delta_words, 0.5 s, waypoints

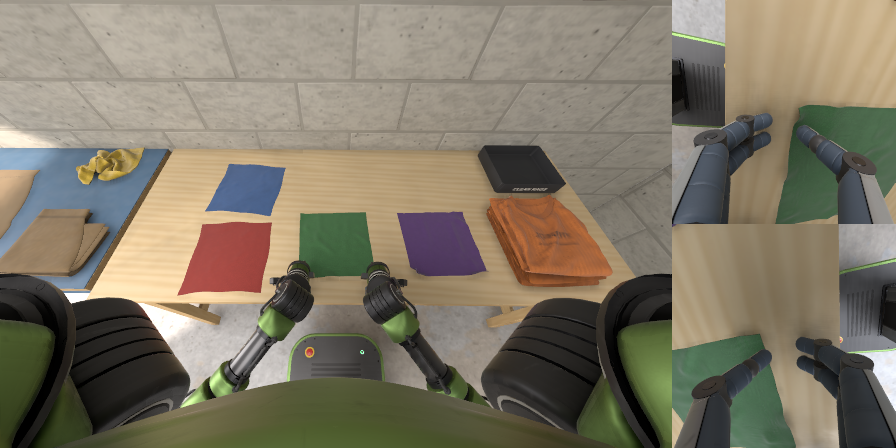R 119 740 233, 1 98 19, -10 19 -98, 26, tips 0 -22 145, 12 21 147, -12 21 147. L -105 741 237, 0 98 19, -8 -19 98, 26, tips 0 22 146, 12 -21 146, -12 -21 146. Base. Head 0 58. Camera 772, 0 85 53, 100 0 0

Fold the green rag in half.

R up 10 near 14 tipnear 3 open 1t500500500i500499500m500500500 L up 11 near 17 tipnear 3 close 1t500499500i500500500m500500500 B500500500
